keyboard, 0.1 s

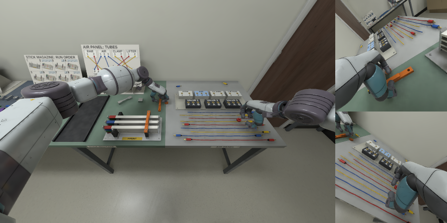R 401 464 351, 0 100 -1, -1 1 100, 11, tips 24 36 133, 26 80 135, 9 54 92. L -58 593 637, 1 100 0, -100 1 1, 14, tips 24 -34 133, 26 -82 135, 9 -55 93. Base. Head 0 48. Camera 1435, 0 74 67, 100 0 0

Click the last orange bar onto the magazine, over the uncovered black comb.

L> f5 x1
